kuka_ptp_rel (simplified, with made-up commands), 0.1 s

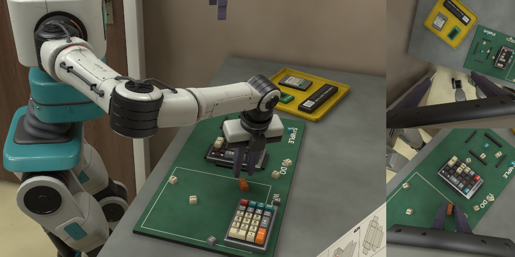R joints 89 65 -100 95 -77 73 -69, 456 -313 854, -3 26 -96, 99 10 0, 24. L joints 115 35 -92 86 -70 104 -127, 480 180 1100, 0 0 -100, 0 -100 0, 128. Torso joints 342. Base. Camera 182 -1251 1580, 13 84 -53, 99 -15 1

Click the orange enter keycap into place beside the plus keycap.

R: PTP_REL {A1 -0.12, A2 -0.11, A3 -0.11, A4 0.01, A5 -0.26, A6 -0.16, A7 0.50}
